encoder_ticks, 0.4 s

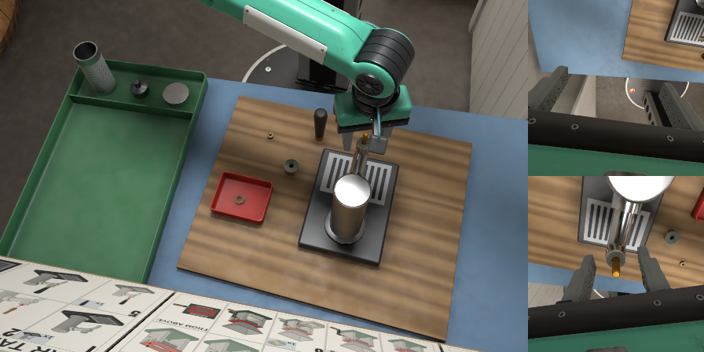R joints 81 -12 -98 64 -95 80 -126, 555 210 1008, 0 0 -100, 41 -91 0, 50. L joints 135 -13 129 108 -130 -59 -68, 499 469 1219, 0 0 -100, 0 -100 0, 110. Torso joints 781. Camera 1019 225 1785, -41 -19 -89, -30 95 -6
2973,1907,932,2779,963,2964,610,50,3585,1898,3514,3281,565,1379,1277,110,781

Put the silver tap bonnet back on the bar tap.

2995,1913,946,2796,976,2981,617,50,3585,1897,3514,3281,565,1379,1277,110,781
